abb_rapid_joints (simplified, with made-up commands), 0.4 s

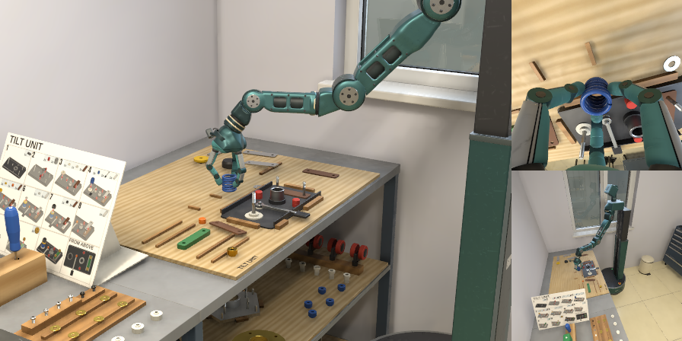R joints -27 36 55 12 -53 161, 571 276 859, 1 0 -100, -74 -67 -1, 38, tips 0 -28 152, 23 13 152, -24 14 152. Torso joints 739. Base. Camera -613 2077 1629, 49 -81 -33, -85 -52 0
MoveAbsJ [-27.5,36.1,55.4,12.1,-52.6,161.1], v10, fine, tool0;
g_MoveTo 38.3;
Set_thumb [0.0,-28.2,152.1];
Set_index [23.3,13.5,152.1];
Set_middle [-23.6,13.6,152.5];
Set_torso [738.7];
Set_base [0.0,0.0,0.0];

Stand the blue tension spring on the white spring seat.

MoveAbsJ [-33.9,31.6,78.3,11.2,-71.4,163.5], v300, fine, tool0;
g_MoveTo 22.9;
Set_thumb [0.0,-16.2,148.0];
Set_index [7.3,4.5,145.1];
Set_middle [-7.3,3.4,145.0];
